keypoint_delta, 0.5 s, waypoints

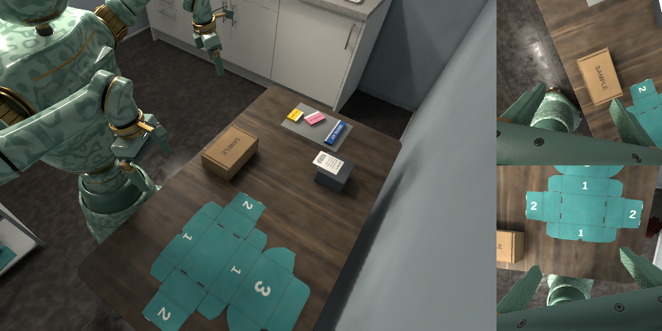R -201 565 429, 21 98 -7, -27 -1 -96, 110. L -84 562 869, 20 98 6, 36 -1 -93, 90. Base. Camera 945, 3 79 61, 100 -4 0

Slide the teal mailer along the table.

R500500500 L500500500 B498472428
